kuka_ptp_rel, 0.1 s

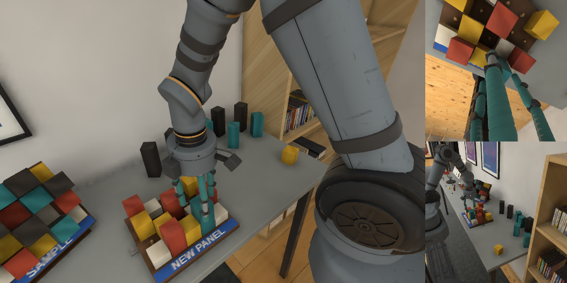R joints -70 58 25 126 -9 34 -67, 407 210 115, 1 0 -100, 95 -32 1, 72. Torso joints 833. Base. Camera 89 398 557, 65 -49 -57, -63 -77 -5

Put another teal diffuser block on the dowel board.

PTP_REL {A1 0.22, A2 -0.28, A3 -0.92, A4 -0.11, A5 -0.30, A6 1.19, A7 -0.28}
